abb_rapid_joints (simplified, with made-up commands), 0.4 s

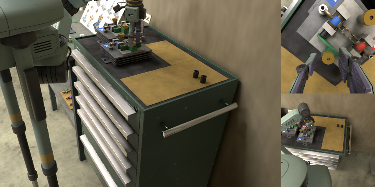R joints -57 107 56 114 59 111 169, 585 -29 100, 0 -1 -100, 84 54 0, 45. Torso joints 618. Base. Camera -111 -817 545, 57 60 -56, 74 -67 5
MoveAbsJ [-56.7,107.1,56.4,113.9,58.6,111.1,168.9], v10, fine, tool0;
g_MoveTo 45.2;
Set_torso [617.7];
Set_base [0.0,0.0,0.0];

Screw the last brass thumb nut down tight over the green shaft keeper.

MoveAbsJ [-55.8,108.5,55.4,112.1,57.4,112.1,168.8], v40, fine, tool0;
Set_base [-0.1,0.0,0.0];
